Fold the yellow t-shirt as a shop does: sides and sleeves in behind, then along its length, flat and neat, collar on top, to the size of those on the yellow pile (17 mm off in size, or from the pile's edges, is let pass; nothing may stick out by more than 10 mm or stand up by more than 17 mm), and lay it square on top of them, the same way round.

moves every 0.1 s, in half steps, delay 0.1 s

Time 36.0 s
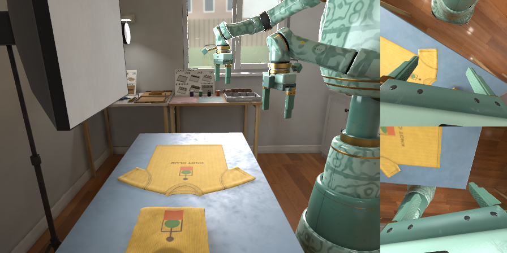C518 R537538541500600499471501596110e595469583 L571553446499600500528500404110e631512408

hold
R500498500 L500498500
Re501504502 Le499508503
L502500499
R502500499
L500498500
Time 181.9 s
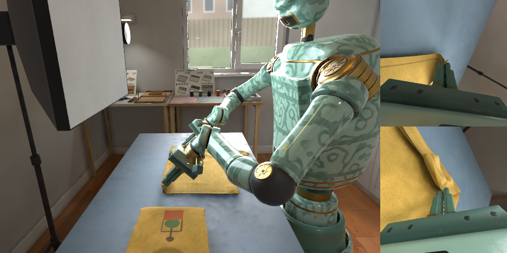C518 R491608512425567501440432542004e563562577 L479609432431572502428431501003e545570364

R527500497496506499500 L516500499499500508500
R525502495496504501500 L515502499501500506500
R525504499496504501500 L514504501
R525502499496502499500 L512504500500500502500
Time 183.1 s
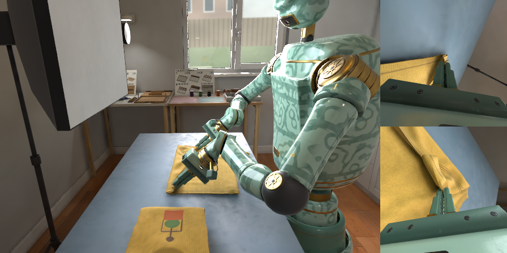C518 R506609511426567502443436552004e570565578 L487610432426567502433426502003e550574362

hold
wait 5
R502500500500500498520 L502500498500500500519
hold
R502500500500500498500 L502500500500500498500
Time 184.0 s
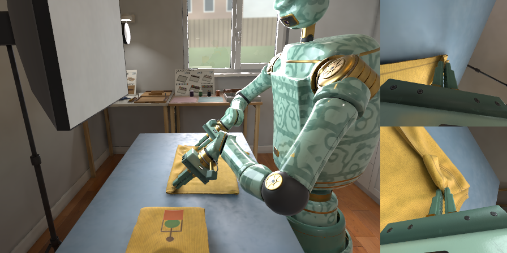C518 R506610511426567502443436552024e570565578 L487611432426567502433426502022e550574362

R502502498500500498500 L502500500
R502502498500500498500 L502500500500500498500
R502502500500500498500 L504500501500500498500
R502500500500500498500 L504500501500500498500
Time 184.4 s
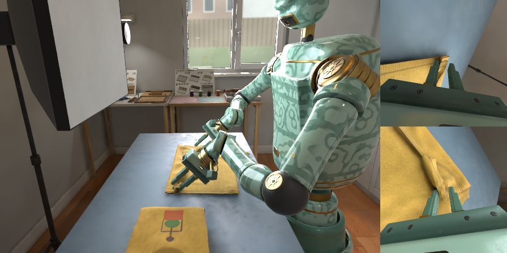C518 R506610511427568502442437551024e570565578 L487611432427568502432427502022e550574362

R504500499501500496500 L504500501501500496500
R511500496500500488500 L508500500500500488500
R518500493500500480500 L515500499500500480500
R522500492499500475500e482492497 L518502499501500476500e487490502
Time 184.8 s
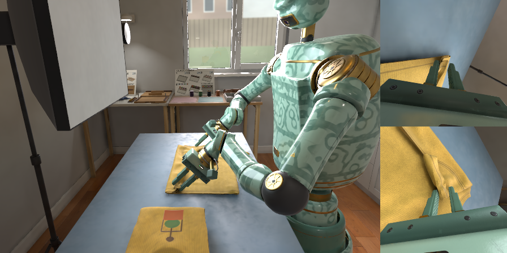C518 R508610510432573502438440551024e569565577 L489611432431573502427431502022e549574362

R522502490499500475500e481492494 L518500499501500476500
R522502490499500475500 L518500499499500475500
R522502492501500476500 L520500502499500475500
R522500492501500476500 L520500502501500476500
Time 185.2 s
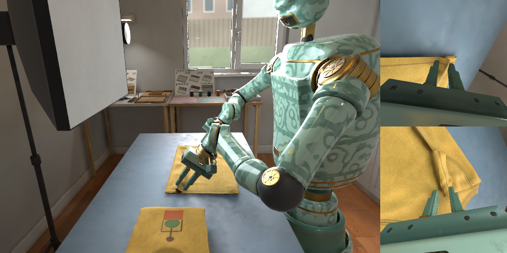C518 R512611508446584501428453552024e565564576 L493612431446584501416446502022e547572363

R522500492499500475500 L520500500501500476500
R522500492499500475500 L520498500501500476500
R523498494501500476500 L521496498499500475500
R525482507501500476500 L524484490499500475500
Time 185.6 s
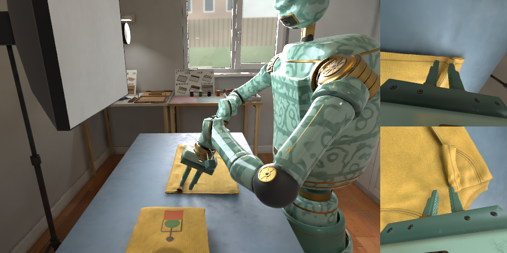C518 R516611507460592501422465552024e562563575 L496612432459591502409459502022e545570364

R526464521499500475500 L528468481501500476500
R529456530499500475500 L531460477501500476500
R529456532501500476500 L531458475499500475500
R527456532501500476500 L531460475498500477500
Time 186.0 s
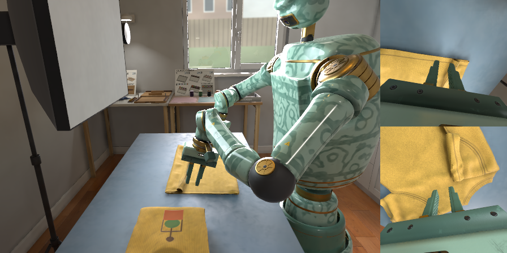C518 R523604511479598500416482551024e560555579 L503605428478598501402478503022e541563361

R525458529500502478500 L529462477500500478500
R517472519501502486500 L519476485501500486500
R507490507
hold
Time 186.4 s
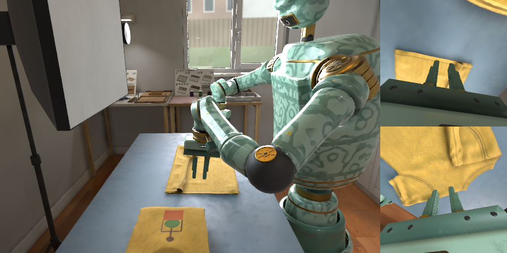C518 R527597516491600500415492552024e560549582 L507599424491600501400491503022e540558357

hold
hold
hold
R480506496500500498488 L484504507498500498490
R457512492499500496500 L467510514499500496500
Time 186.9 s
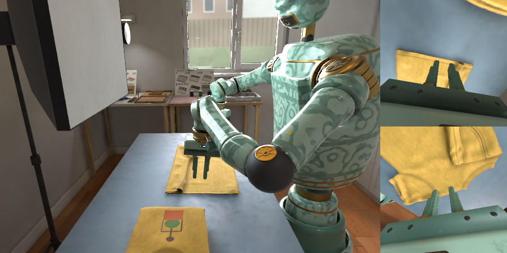C518 R527597516492600501415492552024e560549582 L507599424491600501400491503022e539557357

R447516490499500496500 L458514516499500494500
R447516488501500496500 L458514516501500494500
R449516488501500496500 L460512517501500496500
R449516488 L460512517501498496500
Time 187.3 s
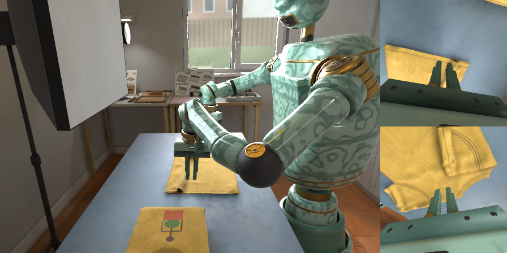C518 R516600514496600501415496552012e553552575 L498602427496600500400496503012e535559366

R447514488498500498500 L460512519501498496500
R449514488499500496500 L460510519501500496500e486510540
R449514490 L460510517498500498500
R453514491500500498500 L462512515498500498500
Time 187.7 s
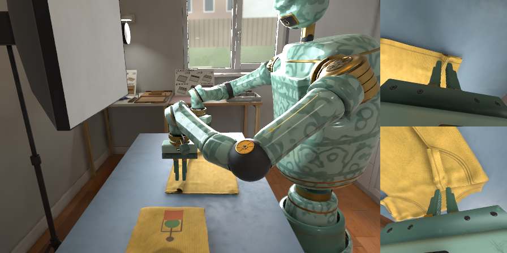C518 R504604511499600500415499552012e547554569 L489605431499600500400499502012e531560375

R471508492 L478506510
L493502503
hold
R502498502500500500500 L502498498500500500500
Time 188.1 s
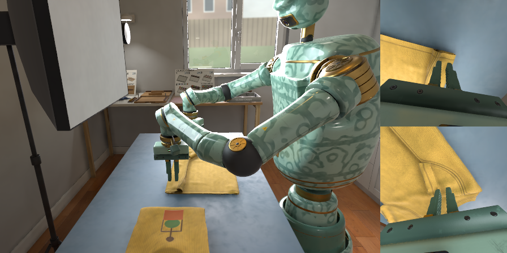C518 R499605510500600500415500552012e545555566 L485606433500600500400500502012e530560378

hold
hold
R499504496498500500494 L498506500500500498495
R498508491498500498500 L496512499
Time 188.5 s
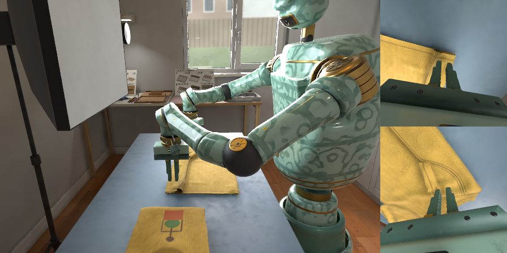C518 R499605510500600500415500552012e545555566 L485607433501600500400501502012e530560378

R496512491498500498500 L496516497501500496500
R494510491498500498500 L496516497
R496510489496500497500 L496516497501500496500
R496510491497500495500 L496514497
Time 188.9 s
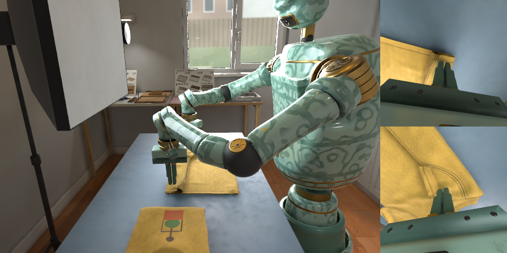C518 R497608508502600498415503552002e544557563 L484610432503600500400503502003e531561379

R497514495 L498512500
R500514498 L500512500
R502514500 L502512500
R502514500 L502510500
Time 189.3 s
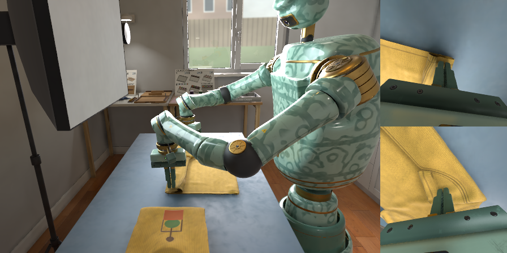C518 R497611507504600497415505552002e544558562 L483613432504600500400504502003e531562380

R500514500 L502510500
R500514500 L500510498
R502514500 L500512498
R502512500 L500510500
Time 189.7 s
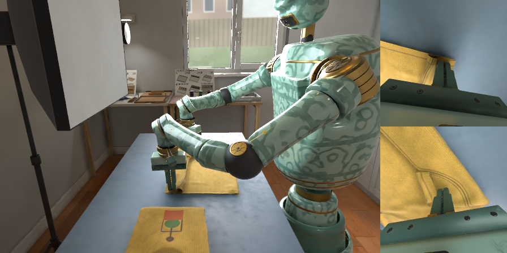C518 R497614507504600497415505552002e545560562 L484616432504600500400504502003e532564380

R502508500 L502506500
hold
hold
R505504497500500500508 L504504501500500498506
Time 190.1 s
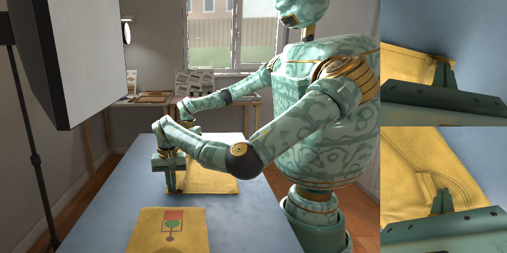C518 R497615507504600497415504552002e545560562 L484616432504600500400504502003e532564381

R507504495500500500515 L506504499500500498511
R509504496 L506504499
R507506497500500500508 L506506499500500500505
R509504496 L508506500
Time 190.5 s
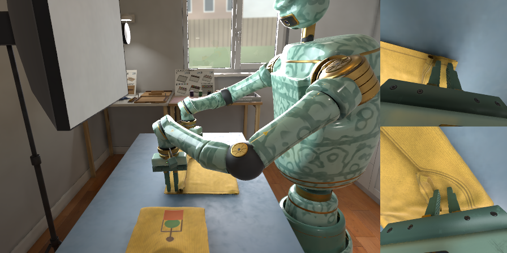C518 R498615506503600497415504552025e545560562 L485616432504600500400504502019e532564380

R509504496500500498507 L508506500500500500506
R509504496 L510504500
R509504496500500500507 L510506500500500498506
R511504496 L510504500
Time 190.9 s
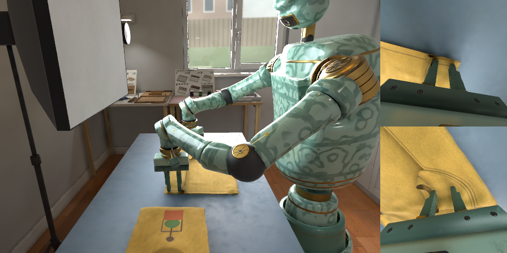C518 R500615505503600497415504552039e545560562 L486616432504600500400504502031e533564379

R509504496500500498508 L508504500500500498505
R509504496 L508504500
R509504496500500498507 L508506500498500498506
R511504494 L511504498
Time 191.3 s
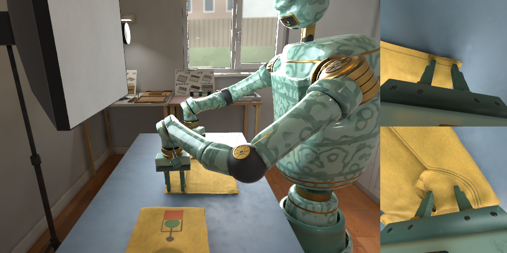C518 R501615505503600498415504552054e545560562 L487616432504600500400504502042e533564378

R509504496498500500507 L508504500500500498505
R509504496e506510499 L508506500
R509504496500500498507 L508506500500500500506
R509504494 L511504498
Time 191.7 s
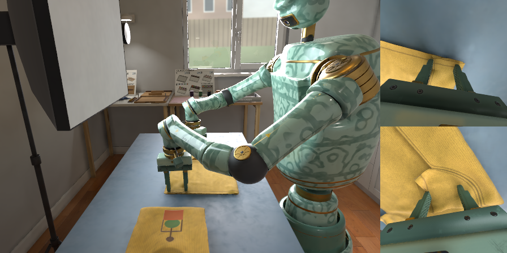C518 R503615504503600497415504552067e546561562 L489616432504600500400504502053e533564378

R509504496500500498508 L508504500500500498505
R511504494 L510504500
R509504496498500498497 L508504500
hold
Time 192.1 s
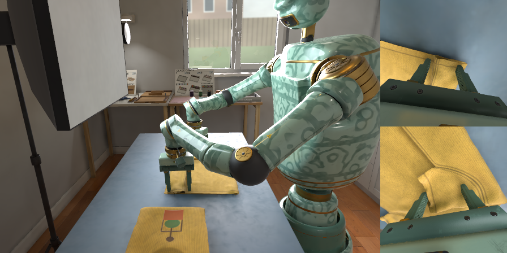C518 R504615503503600498415503552073e546561562 L490616432503600500400503502058e534565376

hold
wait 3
R504486499500500500503 L504488499500500500500
R506468499502500502500 L504470499500500502500
R506456501502500502500 L504458499499502504500
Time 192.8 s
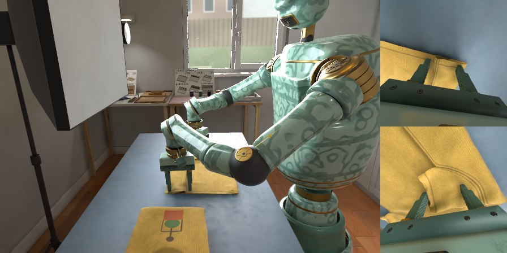C518 R505614503503600498415503552076e546561562 L491615432503600500400503502058e534565376

R509456504502500502500 L509458498
R529464518 L530464491500500502500
R551470534 L554470484
R564472541 L569474481e517492454
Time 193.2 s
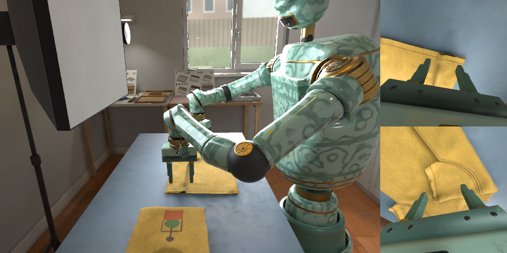C518 R509605505501600499415501552076e547554569 L495606431500600500400500503058e534560369

R565472541 L569476481e518490459
R563472543 L569478481e516486460
R563472543 L569476481e514482460
R565474543 L571476481e513480462
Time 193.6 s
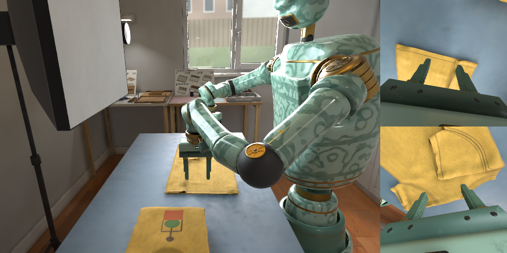C518 R522599514500600499415501552076e557549580 L509601426500600500400500503058e537557360

R562476540 L565476482e513480466
R538484526 L541486487
R515494509 L515496495
hold
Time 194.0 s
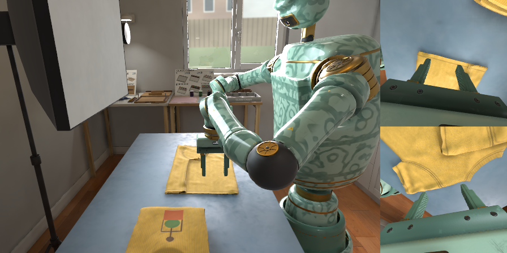C518 R533595521500600499415501552076e564544586 L520597423500600500400500503058e539554355

L500500500
B499500500
B490500500
B476500500
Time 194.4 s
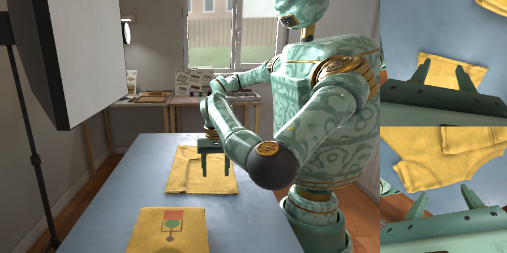C518 R533595521501600499415501552076e565544586 L520597423501600500400501503058e541554355

B466499500
B467499499
B480500499
hold
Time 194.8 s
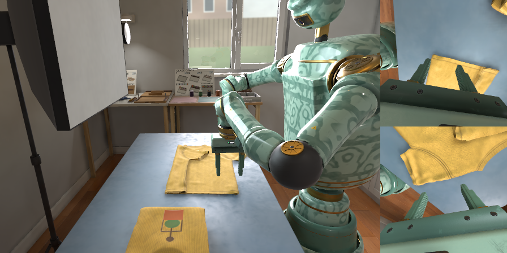C518 R547594521500600499415501552076e578544586 L534597423500600500400500503058e553554355

hold
hold
hold
hold
